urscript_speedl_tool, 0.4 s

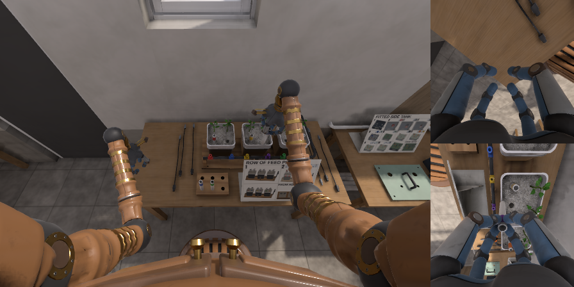R 288 769 576, -2 100 4, 70 -2 71, 13, tips 0 -16 178, 17 0 178, -1 18 178, -17 0 178. L -436 918 442, 0 100 0, 100 0 0, 40, tips 0 30 179, 30 0 179, 0 -30 179, -30 0 179. Base. Head 0 57. Camera 1115, 0 84 54, 100 0 0

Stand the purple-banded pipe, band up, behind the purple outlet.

speedl(in_tool([0.042, 0.113, 0.055, 0.04, -0.11, 0.02]), a=5) # right
rq_move(255) # right
set_thumb([-0.001, 0.001, -0.002]) # right
set_index([0.001, -0.003, 0.001]) # right
set_middle([0.000, 0.000, 0.000]) # right
set_ring([0.002, -0.002, -0.002]) # right
speedl(in_tool([0.002, 0.000, 0.001, 0.00, 0.00, 0.00]), a=5) # left
rq_move(202) # left
set_thumb([0.000, 0.000, 0.000]) # left
set_index([0.000, 0.000, 0.000]) # left
set_middle([0.000, 0.000, 0.000]) # left
set_ring([0.000, 0.000, 0.000]) # left
set_base([0.000, 0.000, 0.000])
set_head([0.00, 0.00])
